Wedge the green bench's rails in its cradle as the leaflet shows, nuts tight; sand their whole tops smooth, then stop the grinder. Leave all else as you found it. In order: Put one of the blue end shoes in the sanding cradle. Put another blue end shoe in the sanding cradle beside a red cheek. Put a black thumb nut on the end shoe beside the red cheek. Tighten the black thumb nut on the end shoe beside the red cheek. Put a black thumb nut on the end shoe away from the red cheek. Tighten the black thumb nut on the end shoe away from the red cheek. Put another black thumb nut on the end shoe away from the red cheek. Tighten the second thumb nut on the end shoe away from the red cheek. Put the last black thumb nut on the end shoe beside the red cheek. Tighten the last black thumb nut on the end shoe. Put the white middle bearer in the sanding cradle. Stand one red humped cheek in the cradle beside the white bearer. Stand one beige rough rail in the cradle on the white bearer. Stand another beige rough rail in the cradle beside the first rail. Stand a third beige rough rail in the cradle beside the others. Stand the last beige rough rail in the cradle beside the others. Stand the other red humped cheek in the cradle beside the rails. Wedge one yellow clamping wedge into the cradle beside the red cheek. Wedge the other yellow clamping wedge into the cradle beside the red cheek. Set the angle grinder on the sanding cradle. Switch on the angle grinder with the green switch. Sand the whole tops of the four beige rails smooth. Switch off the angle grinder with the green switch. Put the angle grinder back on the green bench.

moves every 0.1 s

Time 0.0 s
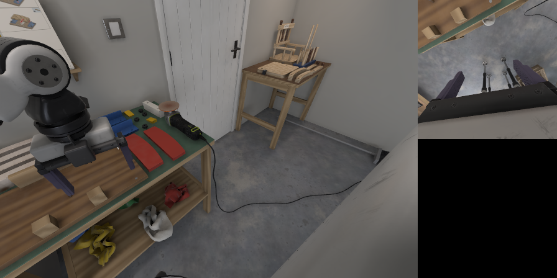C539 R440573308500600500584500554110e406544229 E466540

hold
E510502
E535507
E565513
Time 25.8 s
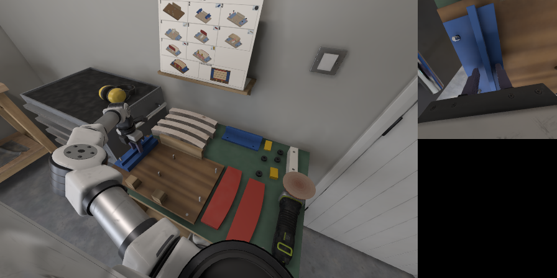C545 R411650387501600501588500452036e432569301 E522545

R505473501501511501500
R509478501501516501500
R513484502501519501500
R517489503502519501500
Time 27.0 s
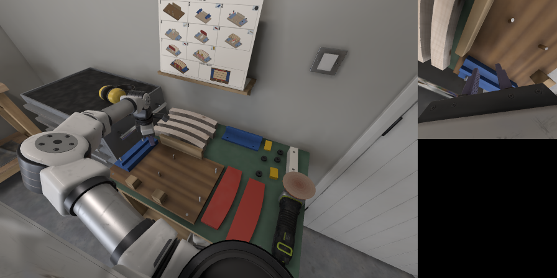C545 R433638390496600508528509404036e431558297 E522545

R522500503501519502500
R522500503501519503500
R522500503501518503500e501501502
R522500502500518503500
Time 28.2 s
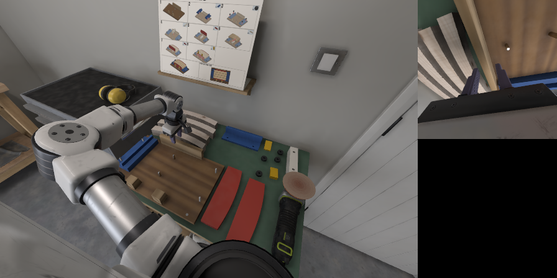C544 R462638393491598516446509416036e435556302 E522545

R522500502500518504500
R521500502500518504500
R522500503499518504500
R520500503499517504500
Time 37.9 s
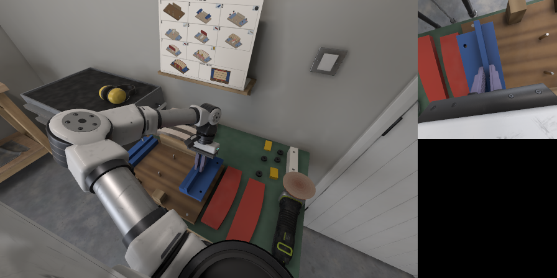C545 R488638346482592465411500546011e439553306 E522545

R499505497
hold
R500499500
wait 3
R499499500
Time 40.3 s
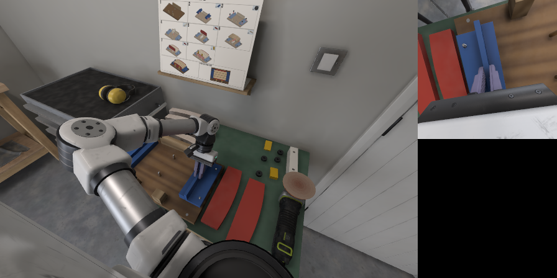C545 R488648345482592465411500546011e439558307 E522545

R500505500
R500505500
R500505500
R500504500
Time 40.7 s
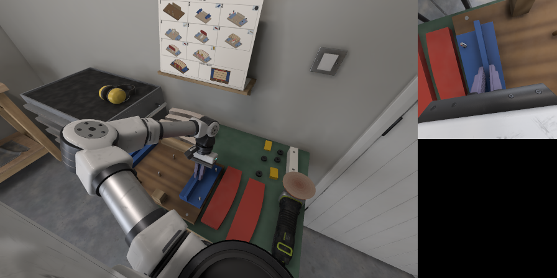C545 R488650345482592465411500546011e439560308 E522545

R500503500
hold
R500499500
hold
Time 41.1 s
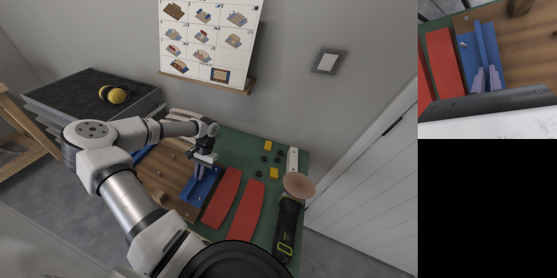C545 R488650345482592465411500546011e439560308 E522545

hold
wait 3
R501499499500499499500
R502499499
R502500499
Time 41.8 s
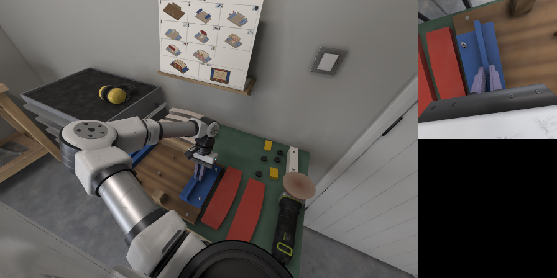C545 R488650345483592465411501545011e439560308 E522545

hold
hold
R501500499500499500525
hold
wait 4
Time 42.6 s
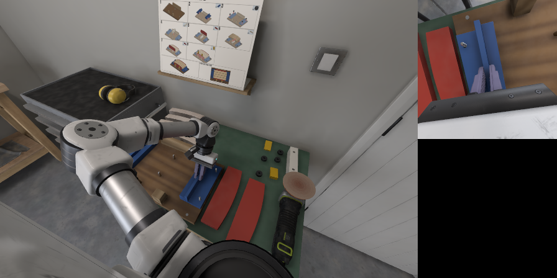C545 R488650345482592465411500545011e439560308 E522545

hold
R501500500
hold
hold
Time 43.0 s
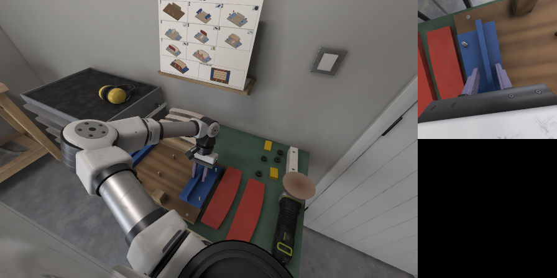C545 R488650345483592465411500545036e439560308 E522545

R500498501
R502484504501502499500
R507470508502504498500
R524471509503506496500
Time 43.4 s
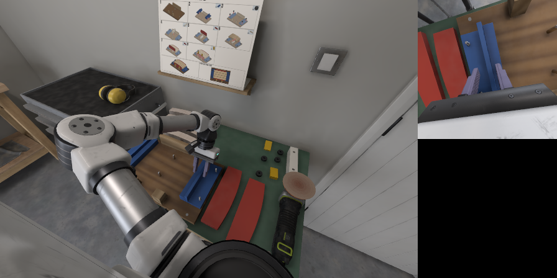C544 R491642347483593468412501548036e439557307 E522545

R540481508504508494500
R550492508505510493500
R553498508506510493500
R555500508506510494500
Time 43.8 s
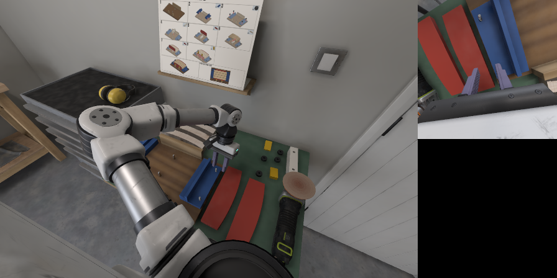C545 R512639350489597477421505561036e446556314 E522545

R555500509506509494500
R554500509506510494500
R554501508507510494500
R554501508507510495500
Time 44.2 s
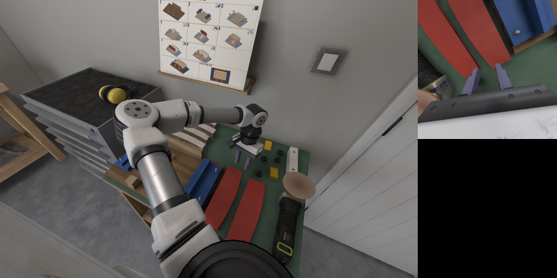C545 R536639354494599488431505572036e458558323 E522545

R553503509507510495500
R549513508507510495500
R542525507507510496500
R526534505506508497500
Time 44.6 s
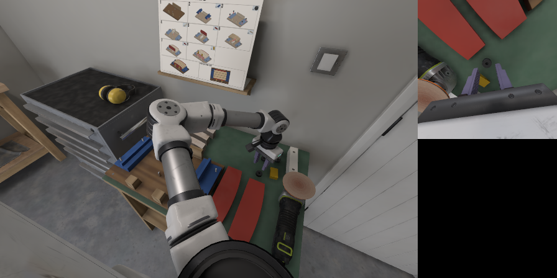C545 R556646357499600498443501582036e472563331 E522545

R511535503504505498500
R502522501502503498500
R500508500
R499501500
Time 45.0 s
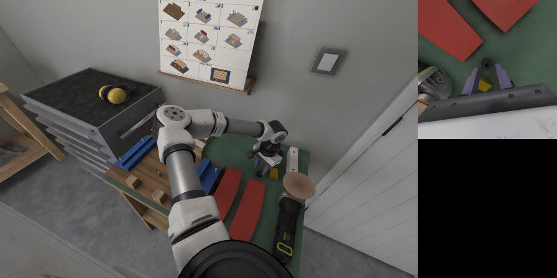C545 R557654357501600500446500584036e474568332 E522545

hold
R500502500
R500511500
R500521499
R500521500
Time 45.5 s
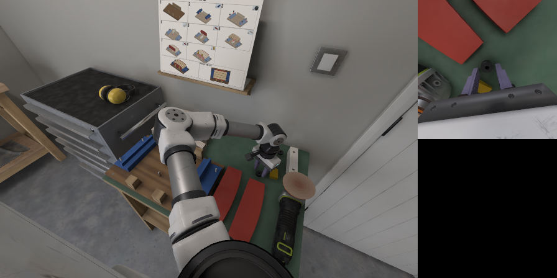C544 R557659357501600500446500584036e475571333 E522545

R499516500
R500508500
R500503500
hold
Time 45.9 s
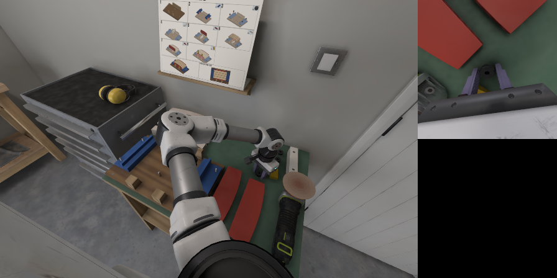C545 R557663357501600500446500584036e475573333 E522545

R500500500500500500464
hold
hold
hold
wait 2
